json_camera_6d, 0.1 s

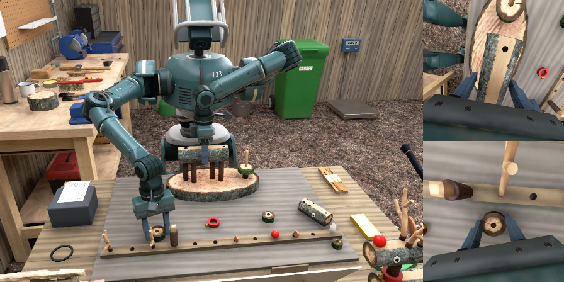R -160 270 964, 5 94 33, -91 18 -36, 47. L -26 46 1125, 0 89 46, 12 45 -88, 69. Base. Camera 1556, 1 -89 -46
{"right": {"position": [-0.160, 0.270, 0.964], "rotation": [0.401, 0.287, -0.870, -0.915, 0.177, -0.363], "gripper": 0.047}, "left": {"position": [-0.026, 0.046, 1.125], "rotation": [0.993, -0.051, 0.107, 0.119, 0.454, -0.883], "gripper": 0.069}, "base": [0.000, 0.000, 0.000]}

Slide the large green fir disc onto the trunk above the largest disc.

{"right": {"position": [-0.160, 0.270, 0.964], "rotation": [0.401, 0.287, -0.870, -0.915, 0.178, -0.363], "gripper": 0.038}, "left": {"position": [-0.026, 0.041, 1.122], "rotation": [0.993, -0.051, 0.107, 0.119, 0.454, -0.883], "gripper": 0.069}, "base": [0.000, 0.000, 0.000]}
